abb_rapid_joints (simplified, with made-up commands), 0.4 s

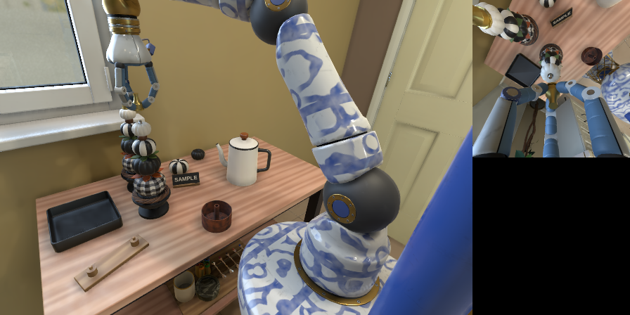R joints 3 34 47 60 -24 94 -153, 537 197 1099, 0 1 -100, -98 -17 0, 17, tips 0 -14 145, 15 9 145, -16 9 145. Torso joints 467. Base. Camera -50 359 1258, 68 -56 -47, -62 -78 4
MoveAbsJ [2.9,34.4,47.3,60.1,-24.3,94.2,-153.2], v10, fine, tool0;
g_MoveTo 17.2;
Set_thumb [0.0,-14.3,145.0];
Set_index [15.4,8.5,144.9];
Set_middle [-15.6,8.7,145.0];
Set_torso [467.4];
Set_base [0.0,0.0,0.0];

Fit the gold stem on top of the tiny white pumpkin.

MoveAbsJ [3.3,34.8,47.1,61.1,-24.5,92.9,-153.3], v20, fine, tool0;
g_MoveTo 2.4;
Set_thumb [0.0,1.8,136.6];
Set_index [-7.3,-4.9,129.9];
Set_middle [8.2,-2.6,129.9];
Set_base [0.0,-0.2,0.0];
